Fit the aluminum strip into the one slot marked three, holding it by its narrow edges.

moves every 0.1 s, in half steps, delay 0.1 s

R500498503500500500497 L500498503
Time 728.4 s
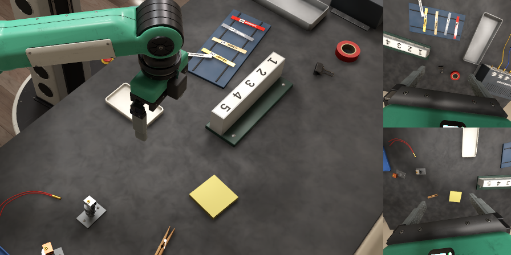C553 R491702405500600500551500586110e399659403 L573705509500600499552501586110e569669601

R500502513499500498500
R502508530497498497495
R505516554496496495500
R506526577498494494493
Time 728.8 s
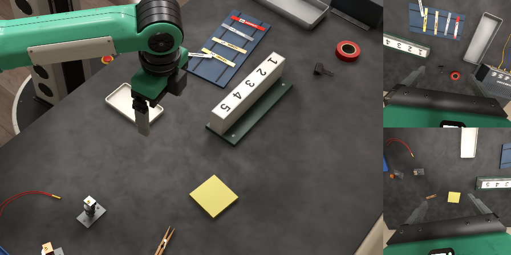C553 R492703409502600499550500587102e398660403 L573705509500600500552500586110e569669601

R508532591496492493500
R510536600495492491493e520502499
R511538604495492491500e528496499
R511538607496490490494e534496500
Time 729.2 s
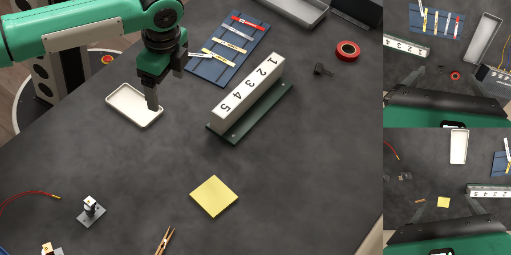C553 R493711429507600496545500589088e400661403 L573705509500600500552500586110e569669601

R511538604496490490500
R511538604496492490493
R511538604496492490500
R511538604496492490494
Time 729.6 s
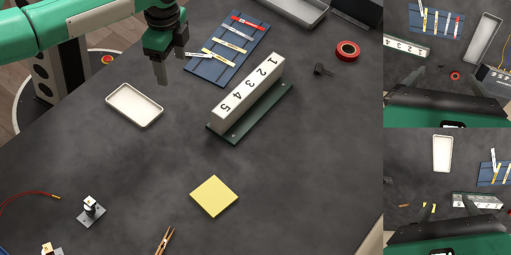C553 R496720451515599493539500592075e409660403 L573705509500600500552500586110e569669601

R511536604496492490500e584496512
R509536606498490491493e594492520
R509538606498490491500e603504525
R509538606496492490494e611514531
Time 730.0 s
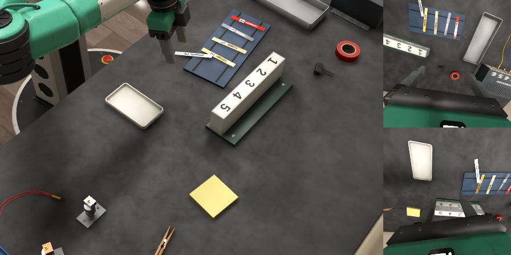C553 R498728474522597492533500594062e427659405 L573705509500600500552500586110e569669601

R511542601496492490500e613516539
R510552597496492490493
R507560581498490489500
R505566561498490489497
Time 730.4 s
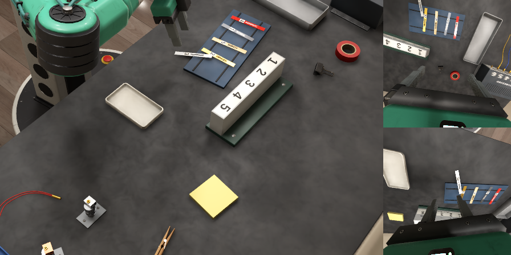C553 R500739495530595491527501596049e452663414 L573705509500600499552500586110e569669601

R502560536498492491500
R500546516499494493500
R500526506
R498510501
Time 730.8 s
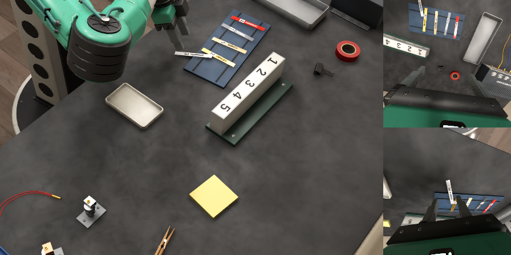C553 R501751502536593492522500598046e463673420 L573705509500600499552500586110e569669601

hold
hold
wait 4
R496496501
hold
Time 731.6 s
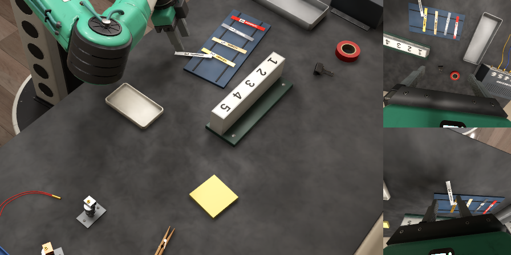C553 R501751502536593492522500598046e463674420 L573705509500600499552500586110e569669601

hold
R500502500500500500490
R505514503499500498500
R511528506499498496478
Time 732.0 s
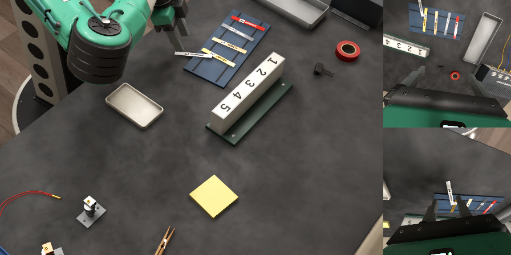C553 R501751502536593492522500598046e463674420 L573705509500600499552500586110e569669601

R515536508499498496500
R514538507499498496500
R508530506
R503520503
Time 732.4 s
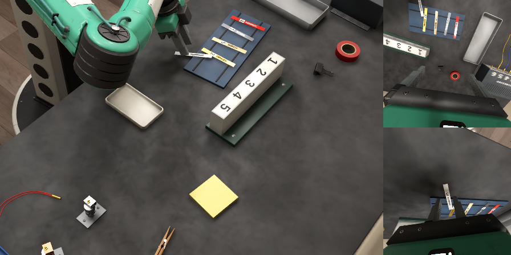C553 R504758503538592491521500598024e466680421 L573705509500600499552500586110e569669601

R498514501
R497514500
hold
hold
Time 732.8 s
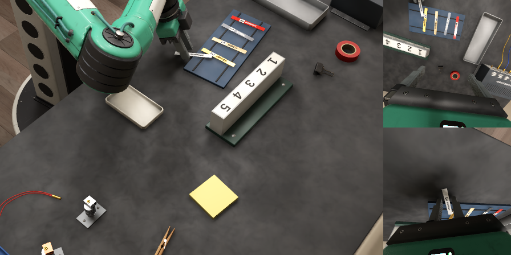C553 R504762504539592492521500598024e467683422 L573705509500600499552500586110e569669601

hold
R498498501500500500476
hold
hold
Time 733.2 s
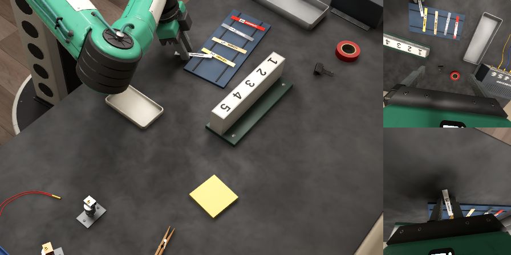C553 R504763504539592492521500598012e467683422 L573705509500600499552501586110e569669601

hold
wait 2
R498482501500502500500
R499466498501506502500
R500456494501516504500
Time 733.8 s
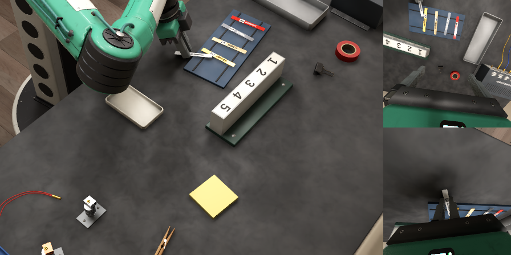C553 R504762504539592491521500598011e467683422 L573705509500600499552500586110e569669601

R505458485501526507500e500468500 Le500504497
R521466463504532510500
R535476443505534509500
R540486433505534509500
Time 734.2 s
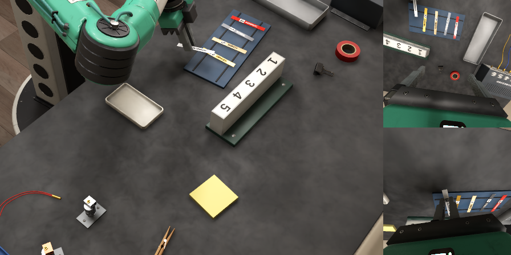C553 R507753499532594487538500593011e465676421 L573705510500600499552501586110e569669601

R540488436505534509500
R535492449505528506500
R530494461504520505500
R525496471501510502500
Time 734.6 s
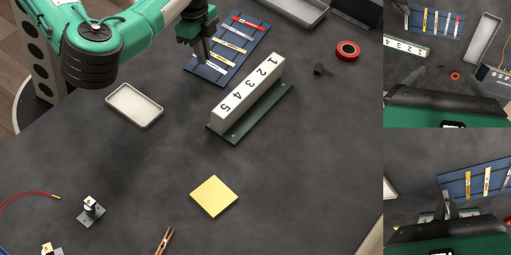C553 R516751486522596484559500581011e459675417 L573705509500600499552500586110e569669601

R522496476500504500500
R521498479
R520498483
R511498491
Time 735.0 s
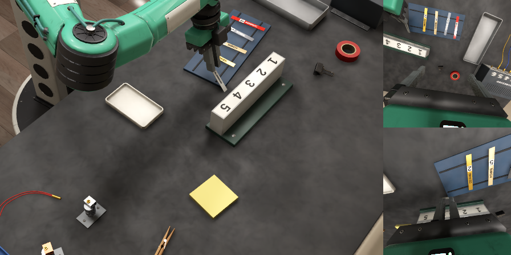C553 R521751481520597484563500578011e458674416 L573705509500600499552500586110e569669601

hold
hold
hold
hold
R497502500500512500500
